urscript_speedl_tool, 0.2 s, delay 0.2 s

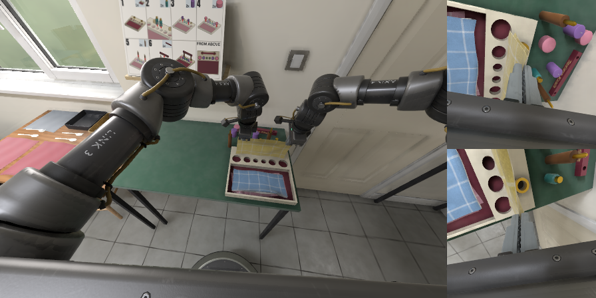R 295 486 469, 5 96 29, 14 -30 94, 2. L 95 485 498, 5 96 29, 15 -29 95, 2. Base. Head 3 49. Camera 1446, 0 75 66, 100 0 0

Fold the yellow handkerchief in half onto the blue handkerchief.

speedl(in_tool([0.002, -0.036, 0.030, 0.01, 0.04, 0.01]), a=5) # right
rq_move(255) # right
speedl(in_tool([0.001, -0.040, 0.029, -0.02, 0.00, 0.00]), a=5) # left
rq_move(255) # left
set_base([0.000, 0.000, 0.00])
set_head([0.00, 0.00])
